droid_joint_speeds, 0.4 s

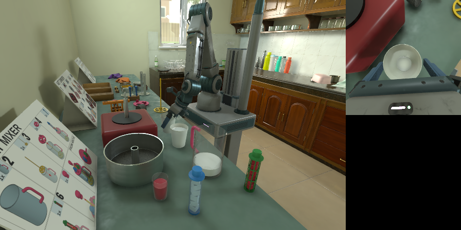R joints -17 19 20 141 -64 41 147, 385 92 59, 30 -40 -87, -81 -59 -1, 110. Torso joints 505. Base. Camera 769 861 447, -43 -82 -38, -89 46 1

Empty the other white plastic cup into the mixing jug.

[0.25, -0.43, 0.23, -0.22, 1.10, 0.11, -1.08, 0.00, 0.000, 0.000, 0.000, 0.000]
